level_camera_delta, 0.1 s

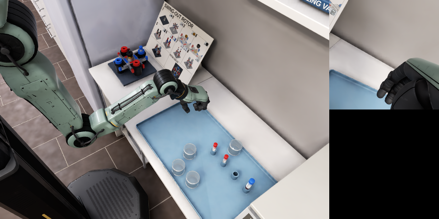R 109 810 644, 3 100 2, 93 -4 36, 29, tips 19 32 149, 31 80 150, 8 80 150, -13 49 80. Base. Camera 949, -1 79 62, 100 2 0

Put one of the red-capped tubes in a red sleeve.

R530503448498513500501t500500500i500500500m500500500r500500500 B500500500
